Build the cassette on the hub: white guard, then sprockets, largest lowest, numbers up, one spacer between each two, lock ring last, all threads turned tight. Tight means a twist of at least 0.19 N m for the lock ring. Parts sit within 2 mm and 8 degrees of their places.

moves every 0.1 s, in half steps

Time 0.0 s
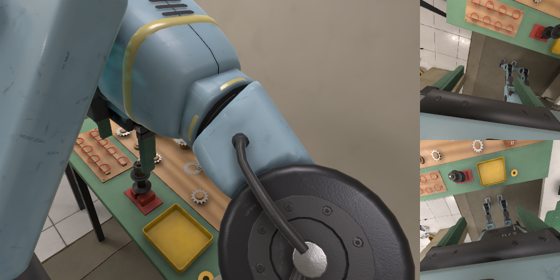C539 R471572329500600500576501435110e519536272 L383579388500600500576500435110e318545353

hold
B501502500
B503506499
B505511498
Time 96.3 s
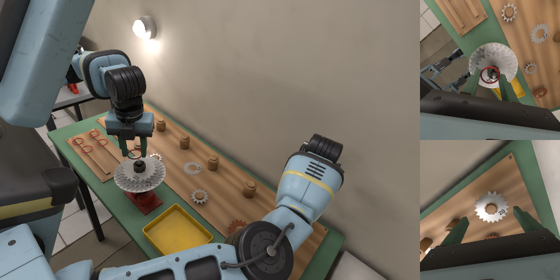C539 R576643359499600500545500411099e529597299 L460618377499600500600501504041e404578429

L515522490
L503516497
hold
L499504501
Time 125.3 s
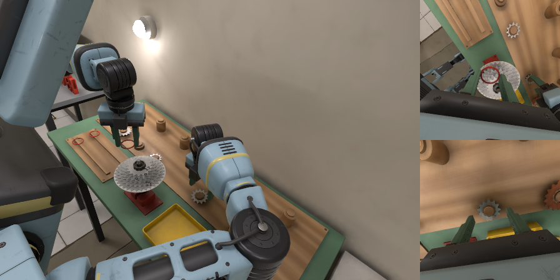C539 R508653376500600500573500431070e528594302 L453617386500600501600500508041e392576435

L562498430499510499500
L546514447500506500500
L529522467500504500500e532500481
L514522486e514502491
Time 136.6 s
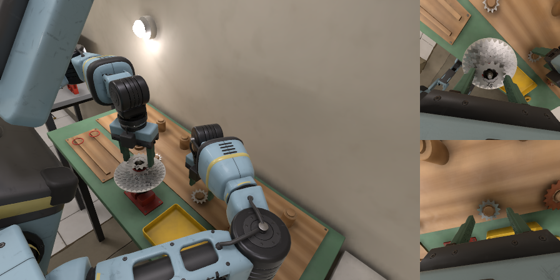C539 R508653376500600500573500431070e528593301 L462622376502600500597498476064e405577428

L497512500
L499510501499498496500
L501508499
L504504499500500500500
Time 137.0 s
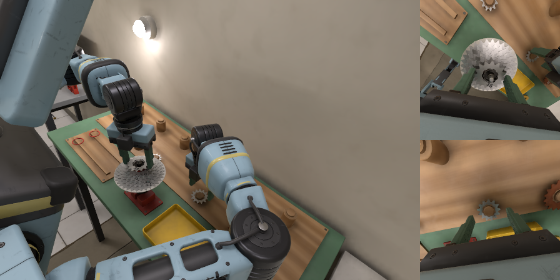C539 R508653376500600500573500431070e528593301 L461625376507600499597492477064e403579430

L504502499501500501500
L503502500501500504500
L501500499
L501502499500500503500
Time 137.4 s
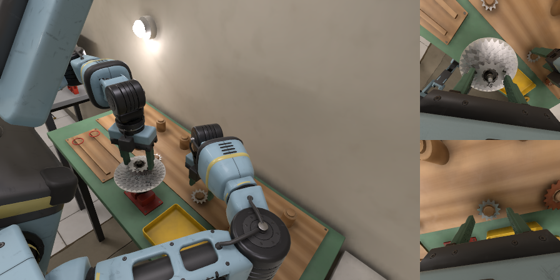C539 R508653376500600500573500431070e528593301 L462625376505600500597495477064e404579429

L501502501500500503500
L501502504
L499502504
L497504503
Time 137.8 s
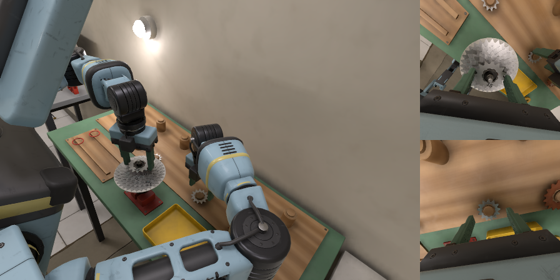C539 R508653375500600500573500431070e528593301 L462625376504600500597496476064e404579429

L497504500
L497504497
L501502499
L506502500
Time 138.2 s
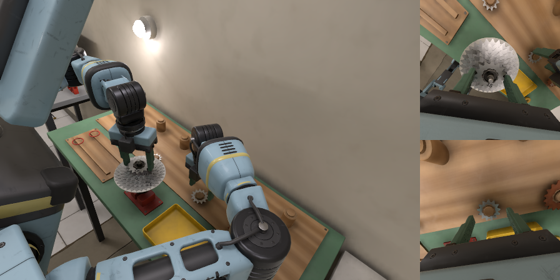C539 R508653376500600500573500431070e528593301 L462626376504600500597496477064e404580429

L503502503501500501500
L501502504500500503500
L500502503501500504500
L499502501501500504500
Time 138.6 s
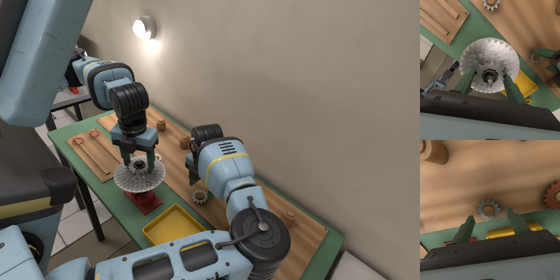C539 R508653375500600500573500431070e528593301 L462626376502600500597499476064e405580428

hold
L500502500
hold
hold
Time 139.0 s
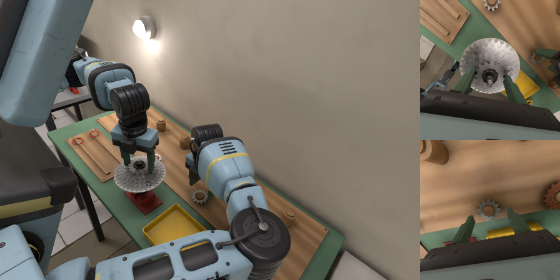C539 R508653376500600500573500431070e528593301 L462627376501600500597499476064e406580428

hold
L500500500500500500511
hold
hold
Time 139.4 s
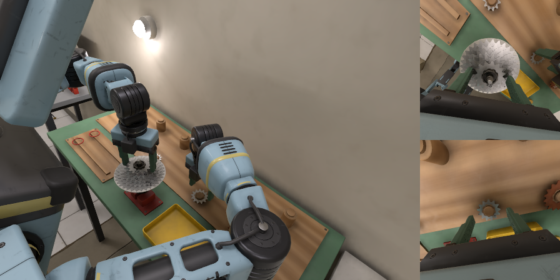C539 R508653376500600500573500431070e528593301 L462627376501600500597500476075e406580428

hold
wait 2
L500496500
L500486500
L499474501
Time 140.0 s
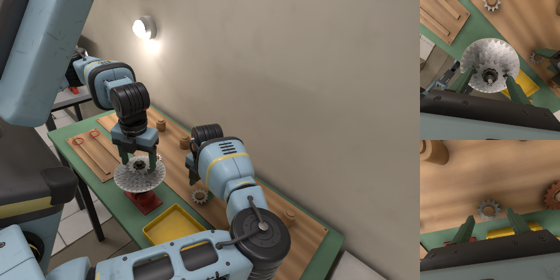C539 R508653376500600500573500431070e528593301 L462625376501600500597500476075e406579428

L487462510500496500500
L474456522500490500500
L450468538500480500500
L429486554500472500500
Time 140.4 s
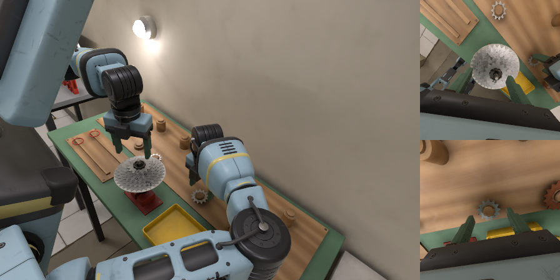C539 R508653376500600500573500431070e528593301 L456617381501600501599499484075e399575432

L419498564500468500500e405498541
L415502565499466501477e393502539
L416508564499468501500e393508530
L416516564499468501500
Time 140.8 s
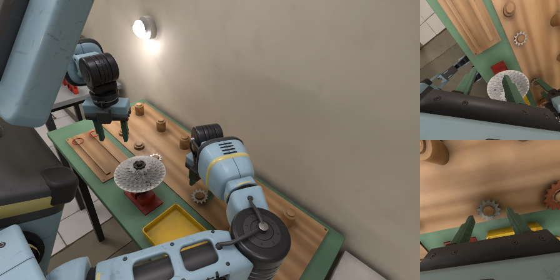C539 R508652376500600500573500431070e528593301 L438618395501600500600499509052e376576440

L418528562500470503500
L418536562501472501500
L420540559500472500500
L420542559500472500500
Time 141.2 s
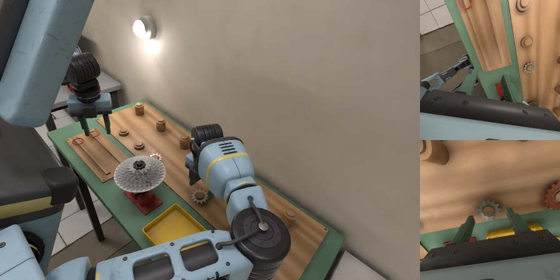C539 R508653376500600500573500431070e528594301 L420625409501600500595499531052e351582443

L422542561499472501500
L421542562499472501500
L422540561501472501500
L422540561501472501500
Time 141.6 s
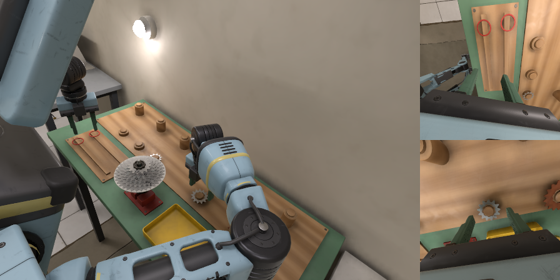C539 R508653376500600500573500431070e528594301 L403634422500600500586500551052e327588437

L423542559500474500500
L428546558500474500500
L443552545501474501500
L461556529501478501500
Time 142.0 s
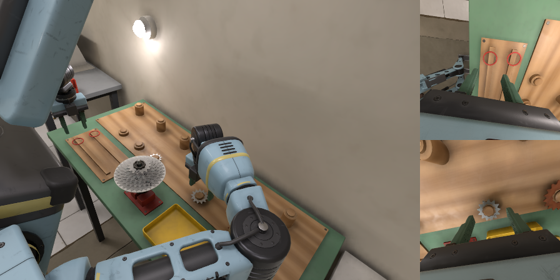C539 R508653376500600500573500431070e528594301 L387645434500600500574500567052e311590428

L482546513500486500500
L496532504500490500500
L501518501
hold
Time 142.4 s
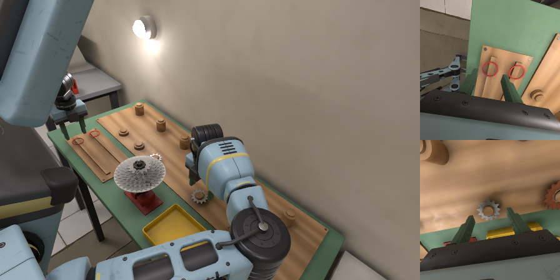C539 R508653376500600500573500431070e528594301 L385652436500600500569500573052e309592427

hold
hold
L499510499
L499520499
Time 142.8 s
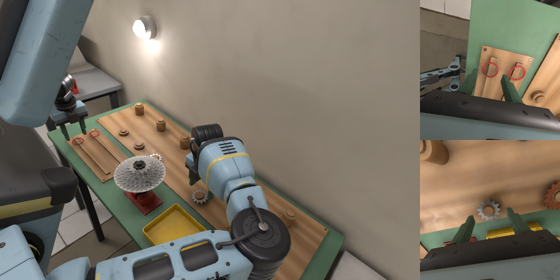C539 R508653376500600500573500431070e528594301 L385654436499600500569500573052e309592427

L500528500
L501530501
L500524500
L500514500
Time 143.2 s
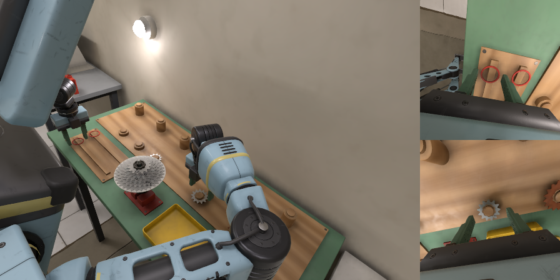C539 R508653376500600500573500431070e528594301 L385659436499600500569500573052e310593427

hold
L500502500
L500500500500500500495
hold
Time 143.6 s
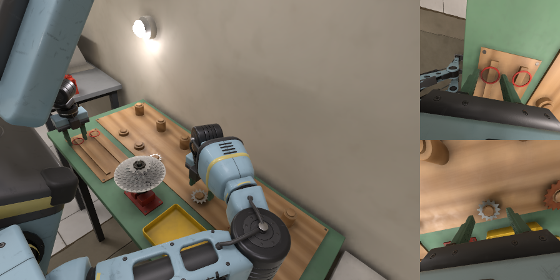C539 R508653376500600500573500431070e528594301 L385660436499600500569500573047e310593427

hold
hold
L500500500500500500482
hold
hold
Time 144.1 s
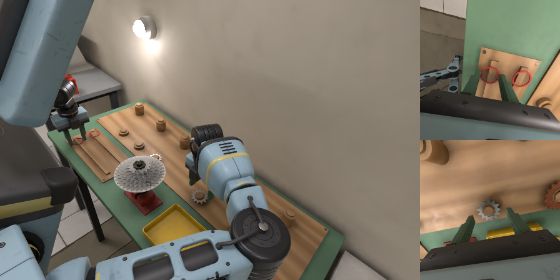C539 R508653376500600500573500431070e528594301 L385660436499600500569500573041e310593427

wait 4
L500492500
L503482497
L514468488500504500500
L528458480500510500500
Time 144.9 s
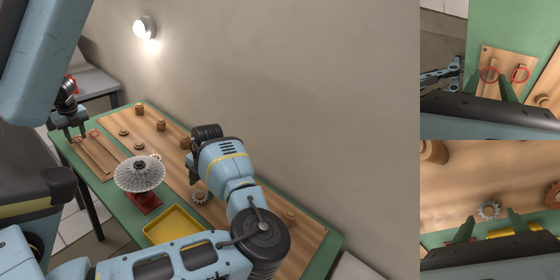C539 R508653376500600500573500431070e528594301 L386656435500600500569500572041e310592428

L547454465500516500500e537492528
L563456452500518500500e560488539
L570456445500522500500
L571458444500522500500
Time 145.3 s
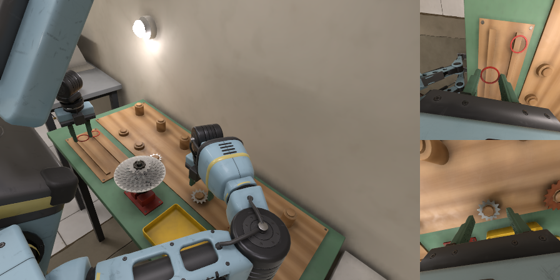C539 R508653376500600500573500431070e528594301 L399646426500600501579500562041e322591435

L573456445499522499500
L573456445499522499500
L573458445500522500500
L574458443500522500500e605474521
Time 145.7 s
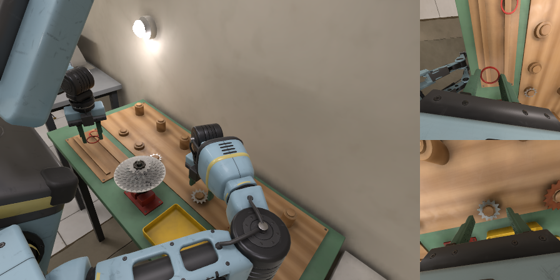C539 R508653376500600500573500431070e528594301 L414637413500600501588500548041e343588442

L573456445499522501500
L573456445500524500500
L573458445500522500500
L573458445499522499500
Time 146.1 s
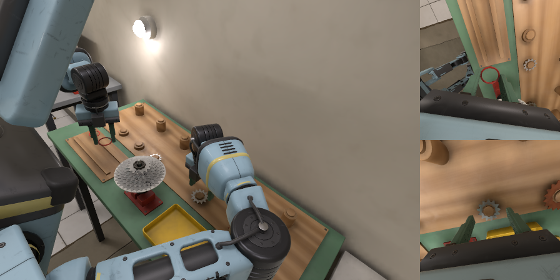C539 R508653376500600500573500431070e528594301 L430627401500600500595500532041e367582442

L571458446499522499500
L573458445500522500500e594464474
L574466443500522500500
L575476442501520499500
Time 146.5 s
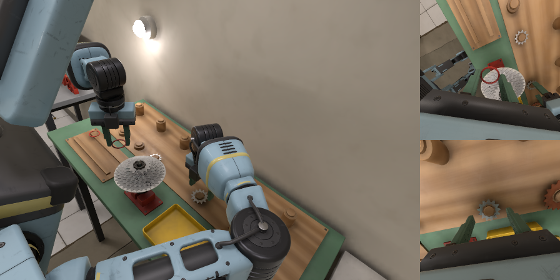C539 R508652376500600500573500431070e528593301 L446618388499600500599501515041e388575437

L574490443500518497500
L568504449499516499500
L550516462500510500500
L529524478501506499500
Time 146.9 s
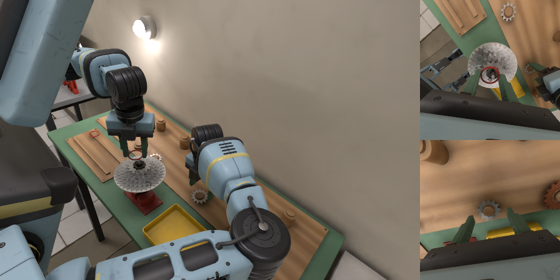C539 R508653376500600500573500431070e528593301 L460618377499600500600501504041e404575428

L513522490
L503516497
hold
hold
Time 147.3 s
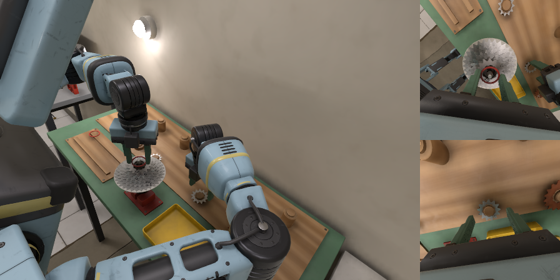C539 R508653376500600500573500431070e528593301 L462622376500600500600500503041e406577428

hold
L500504500506500500500
L499508499513500498500
L500510497510500498500
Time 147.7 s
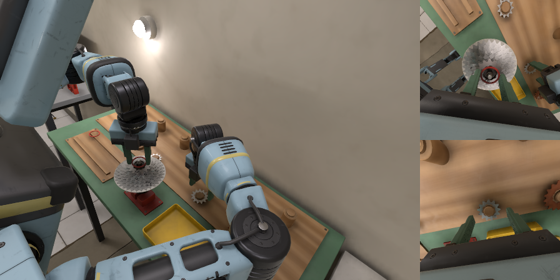C539 R508653376500600500573500431070e528593301 L462623376501600505600499503041e407576427

L500508497
L499506501
L499504504
L500504503499500501500
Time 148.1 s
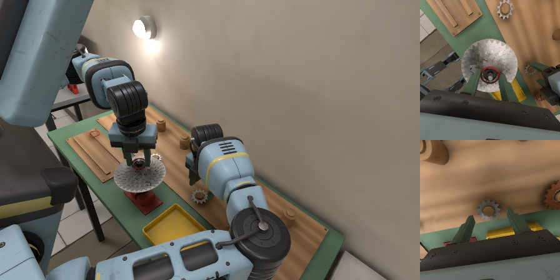C539 R508653376500600500573500431070e528593301 L462624376501600506600499503041e407576427

L500502503497500500500
L500502503494500500500
L500502503492500500500
L500502500493500499500
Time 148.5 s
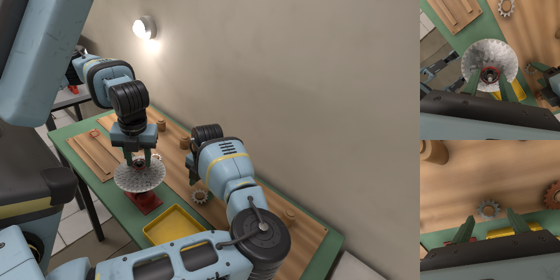C539 R508653375500600500573500431070e528593301 L462624376501600502600499503041e406578428

L500502500496500499500
L500502500
hold
hold
R499510501 L500502500
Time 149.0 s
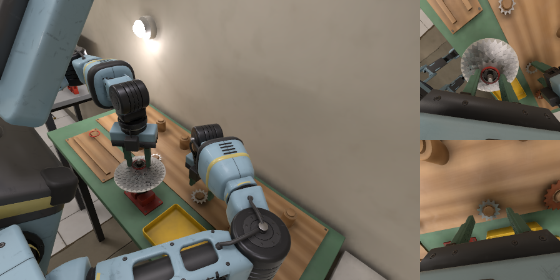C539 R508653376500600500573500431070e528593301 L462625376501600500600499503041e405579428

R497522503
R496530501 L500504500
R496530501
R499524501
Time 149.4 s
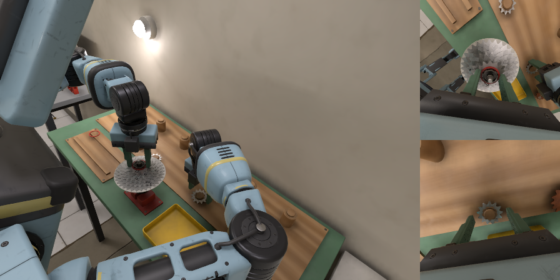C539 R507658376500600500573500431070e528596302 L462625376501600500600499503041e405579428

R500516500
hold
hold
R500500500500500500491 L500500500500500500511
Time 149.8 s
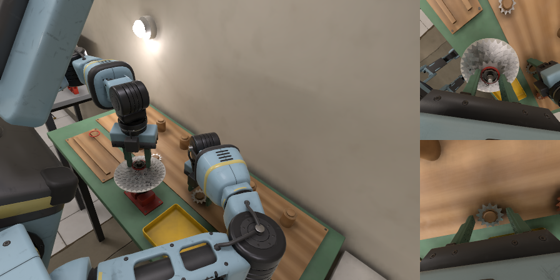C539 R507660376500600500573500431070e527597302 L462625376501600500600499503041e405579428

hold
hold
hold
R500500500500500500481
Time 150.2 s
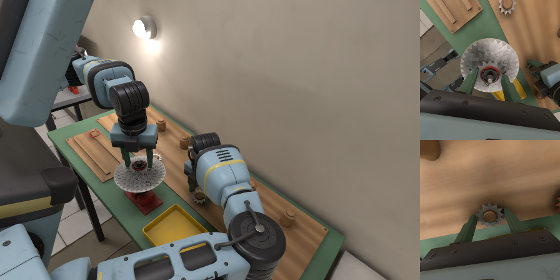C539 R507660376500600500573500431061e527597302 L462625376501600500600499503052e405579428

hold
hold
hold
L500498500
L500488500
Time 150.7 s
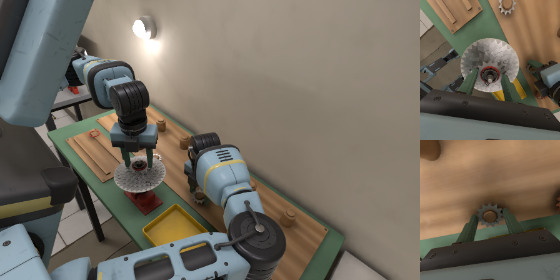C539 R507660376500600500573500431056e527597302 L462625376501600500600499503052e405579428

L499476501
R500492500 L488468513500496500500
R497480500500502500500 L475472529499492501500e468482516
R486458500500506500500 L456490549500486500500e443492531
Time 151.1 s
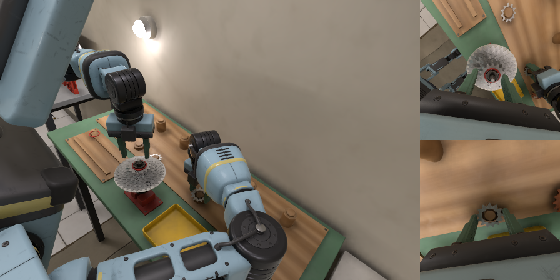C539 R507657376500600500572500430056e528596302 L458619380501600500600499507052e402576430

R475440500500510500500 L440512565500482500500e422510541
R459424499500518500500 L431524575499478501500e409522543
R446416498500524500500 L431526575499478501500e404518536
R439414497499526501500 L429528576500478500500
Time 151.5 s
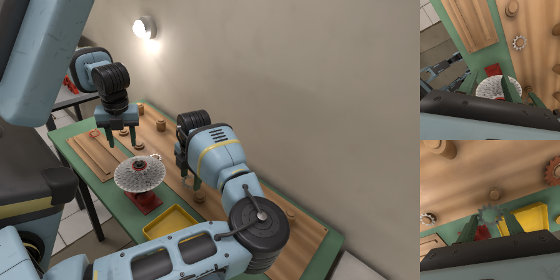C539 R497640376500600501561500421056e527589304 L443624397501600499597499523052e383579439

R438414495499526501500 L429528576501478501500
R436416497499526499500 L429530576501478501500
R435418498499528499500 L432526576500478500500
R428436497499530501500e478452529 L432526576500478500500
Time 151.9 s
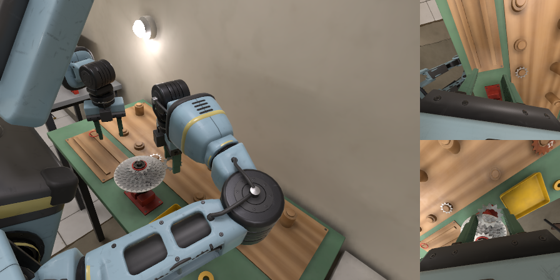C539 R483622376501600500543500410056e524579310 L428630414501600500592499539052e360584443

R421458496501530501500e474460533 L429528576500478503500
R415480496500530500500 L429528576501480501500
R414498497500530500500 L431528578501478501500
R435516498500524500500 L432528576500478500500
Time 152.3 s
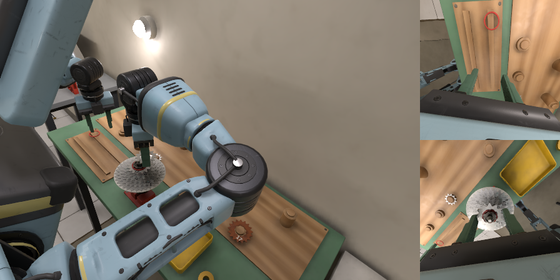C539 R465619375501600500522500402056e517573318 L413637431500600500584500554052e339588441

R460524498500514500500 L432528576500478500500
R482524499500508503500 L432528576501478501500
R496518501 L436532569501478501500
L450542555500480500500
